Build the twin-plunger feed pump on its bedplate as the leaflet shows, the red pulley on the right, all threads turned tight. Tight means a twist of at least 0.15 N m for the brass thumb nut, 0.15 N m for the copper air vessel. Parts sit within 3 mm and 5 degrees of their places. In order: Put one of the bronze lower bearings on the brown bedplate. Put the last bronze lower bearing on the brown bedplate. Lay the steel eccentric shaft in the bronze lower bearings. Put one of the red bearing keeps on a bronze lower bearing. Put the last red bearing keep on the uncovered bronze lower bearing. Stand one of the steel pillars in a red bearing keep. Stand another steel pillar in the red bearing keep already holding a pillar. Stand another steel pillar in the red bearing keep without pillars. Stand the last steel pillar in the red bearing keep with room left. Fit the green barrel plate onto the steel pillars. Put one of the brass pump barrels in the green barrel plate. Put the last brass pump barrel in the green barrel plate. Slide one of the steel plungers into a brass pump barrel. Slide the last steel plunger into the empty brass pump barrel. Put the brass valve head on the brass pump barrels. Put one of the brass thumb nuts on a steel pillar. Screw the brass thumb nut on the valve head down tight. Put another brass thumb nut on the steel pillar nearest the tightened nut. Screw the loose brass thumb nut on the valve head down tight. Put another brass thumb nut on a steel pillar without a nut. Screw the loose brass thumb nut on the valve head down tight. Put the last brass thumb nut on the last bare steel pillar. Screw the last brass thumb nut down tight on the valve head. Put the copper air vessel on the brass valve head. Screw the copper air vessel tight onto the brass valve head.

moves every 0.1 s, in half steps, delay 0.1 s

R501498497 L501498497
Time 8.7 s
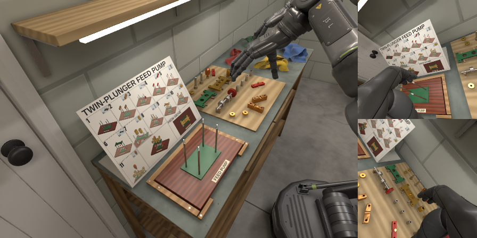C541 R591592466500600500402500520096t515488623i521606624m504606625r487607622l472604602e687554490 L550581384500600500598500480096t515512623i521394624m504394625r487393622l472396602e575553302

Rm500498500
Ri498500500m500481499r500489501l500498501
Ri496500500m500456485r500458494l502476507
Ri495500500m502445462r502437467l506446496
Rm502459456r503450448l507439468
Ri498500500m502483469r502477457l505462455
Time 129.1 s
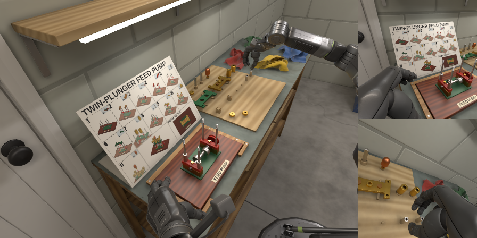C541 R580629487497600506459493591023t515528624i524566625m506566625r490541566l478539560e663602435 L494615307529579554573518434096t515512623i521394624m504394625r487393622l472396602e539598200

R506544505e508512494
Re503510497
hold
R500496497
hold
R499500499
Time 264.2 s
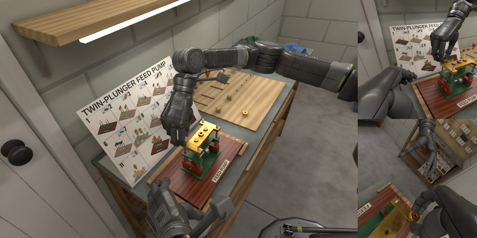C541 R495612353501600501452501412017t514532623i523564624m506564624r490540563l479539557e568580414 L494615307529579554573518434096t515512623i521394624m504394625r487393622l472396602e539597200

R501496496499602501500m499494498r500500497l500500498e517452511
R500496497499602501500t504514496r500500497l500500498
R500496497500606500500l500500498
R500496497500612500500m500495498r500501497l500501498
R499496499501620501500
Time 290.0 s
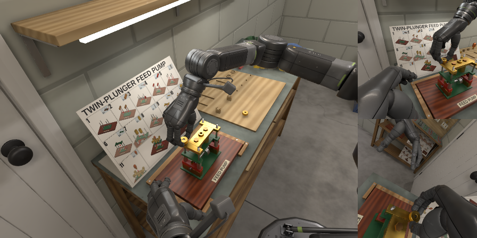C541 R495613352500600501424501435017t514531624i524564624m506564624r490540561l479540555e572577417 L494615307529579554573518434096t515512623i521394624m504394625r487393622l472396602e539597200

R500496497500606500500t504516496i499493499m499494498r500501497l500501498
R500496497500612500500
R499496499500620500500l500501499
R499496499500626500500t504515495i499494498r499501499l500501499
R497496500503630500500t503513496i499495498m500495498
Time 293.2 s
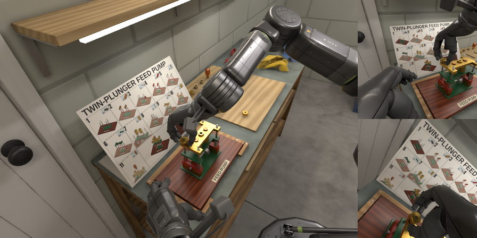C541 R495613352500600501409500540028t514525624i524568625m506568625r490539564l479539558e569556405 L494615307529579554573518434096t515512623i521394624m504394625r487393622l472396602e539597200

R504500501497390500500r500501501e537544569
R503500503499394499500r500501501 Le497508506
R502498504499398499500
R500498503497402500500
R500498503497402500500e482586508
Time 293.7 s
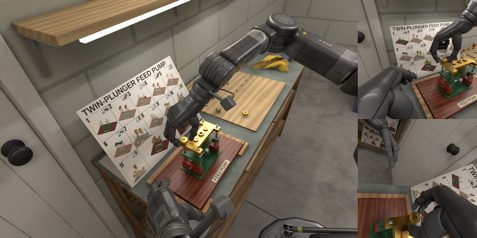C541 R495613352500600501411501455028t514525624i524568625m506568625r490540566l479539560e574567417 L494615307529579554573518434096t515512623i521394624m504394625r487393622l472396602e539598200

R501500501499410501500e468592490
R504502501499440501500
R503498500
R503496500500494500500
hold
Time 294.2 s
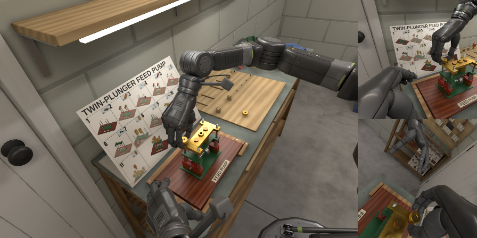C541 R495613352499600500444499417028t514525624i524568625m506568625r490540566l479539560e570579416 L494615307529579554573518434096t515512623i521394624m504394625r487393622l472396602e539598200

hold
Rt501501500i500499500
Rt501506500i500495500m500496500
hold
Rt500505500i500495500m500496500
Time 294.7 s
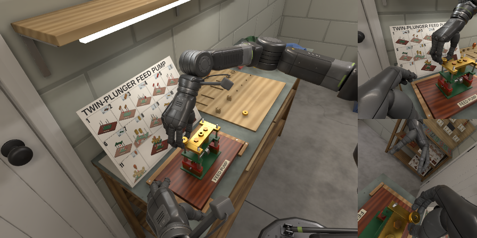C541 R495613352500600500444500417023t515527625i524566625m506566625r490540566l479539560e570579415 L494615307529579554573518434096t515512623i521394624m504394625r487393622l472396602e539598200

Rt500499500i500495500m500496500
Ri500495500m500496500
Rt500504499i500499500m501500500
Rt501517495i499495498m500496498r500500499l500500498
Rt503528491i498491496m500492496r500500497
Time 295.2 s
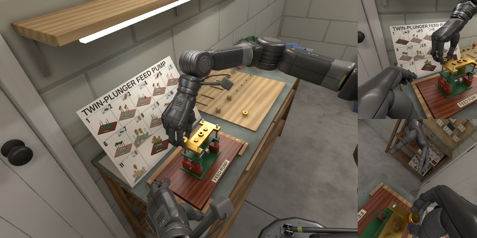C541 R495613352500600500444500417018t515528625i524561626m506562625r490540565l479539559e570579415 L494615307529579554573518434096t515512623i521394624m504394625r487393622l472396602e539598200

Rt503532487i497487494m499488494l501500497
Rt503530488m499487494r500500497
R501498501500524500500i498486495r500500497l501501498
R500498500500560500500l500500498
R501496501500590500500r500500497l500500498
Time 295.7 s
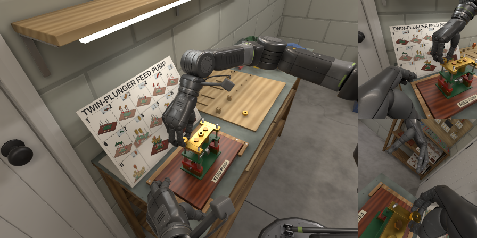C541 R495613352500600500432500427015t514531624i525560625m506562625r490540561l479540555e572577417 L494615307529579554573518434096t515512623i521394624m504394625r487393622l472396602e539598200

R501496499500600500500
R501498499500602500500m500486494r500501497l500501498
R500496500500580503500t510528489i497488496l500501498e489484485
R500496503500544503500
Rt515529489i497490496m499484493r499501498l500501498
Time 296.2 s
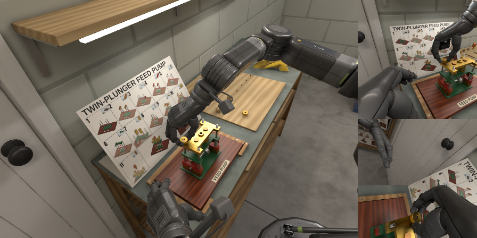C541 R495613351499600500401499485013t507532623i525557624m507563625r491541557l479541553e572571416 L494615306529579554573518434096t515512623i521394624m504394625r487393622l472396602e539598200

hold
Rt516529489r499501499
Rt512521493i498493497m499489495r500501500
R502498504499502499500t503506499i499498499m500497499r500500501
Rt499500500i500501500m500501500l500500501
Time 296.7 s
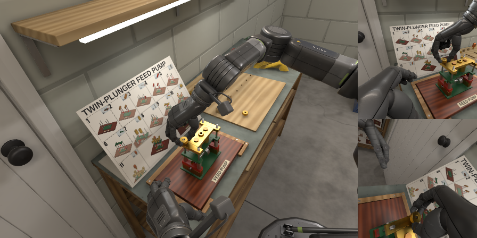C541 R495613352499600500401499485014t508532623i525559625m507563625r490542556l478541551e572571415 L494615307529579554573518434096t515512623i521394624m504394625r487393622l472396602e539598200

Rt500499500m500501500
R503498506500492500500t500498500i500501500m500502500
R504498504500458500500t501498500i500502500m500502500
R503498503500422500500t502494500i500506500m500505500r500499501l500499501
R503500503500400500500t505496500i500507500m500503500r500498503l501498503
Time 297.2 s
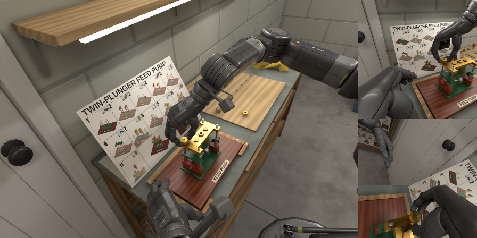C541 R495613352500600500407500463022t508528624i525563625m507567625r490541557l478541552e573574417 L494615307529579554573518434096t515512623i521394624m504394625r487393622l472396602e539598200

R501498501500396500500t506497501i498507500r500499506l500499502
R501498499499408501500i498503501l501498503
R501496499499442501500t503500500i499500500m499499500r500500503l501498503
Rr500500502
Rr500500502
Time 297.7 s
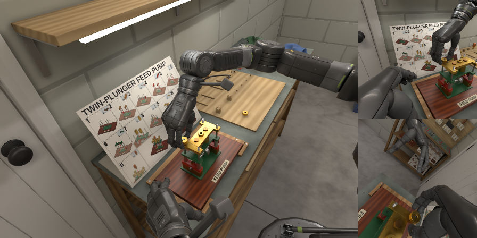C541 R495613352500600500444500417028t514525624i524568625m506568625r490540564l479538557e570581415 L494615307529579554573518434096t515512623i521394624m504394625r487393622l472396602e539598200

Rt501500500r500500502l500500501
Rm500499500r500500502l500501502
Rt501504500i500496500m500495500l500501502
hold
Rt500504500i500496500m500495500
Rt500503500i500496500m500495500
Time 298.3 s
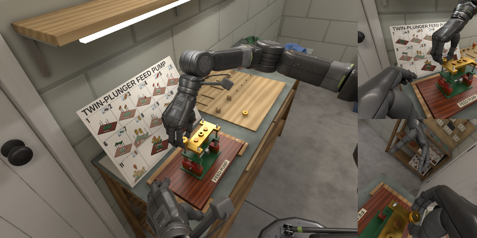C541 R495613352500600500444500417022t515528624i524565625m506564625r490540566l479539559e570581415 L494615307529579554573518434096t515512623i521394624m504394625r487393622l472396602e539598200

Rt500503500i500496500m500499499
Rt500499500i500496500m500500499
Rt500506498i499498499m500495498r500500499
Rt501517495i498493498m500490497r500500497l500501498
Rt502521493i498491497m500488496l501500497
Rr500500497l501501497
R503498500500528500500r500500497l501501498
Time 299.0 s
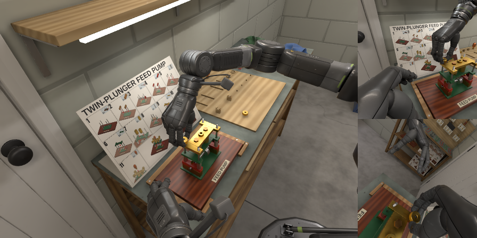C541 R495613352500600500444500417016t515531624i524561625m506562626r490540564l479539557e570581415 L494615307529579554573518434096t515512623i521394624m504394625r487393622l472396602e539598200

R503498500500566500500r500500497l501501498
R504498501500596500500r500500497l500500498
R504498501500604500500t506523492i498491496m499486494r500500497l500500498
R501498501500602500500t509525491i498489496m498483493l500500498e491480486
R501498501499572501500t509527489i497487495m498482491r500501498l500501498
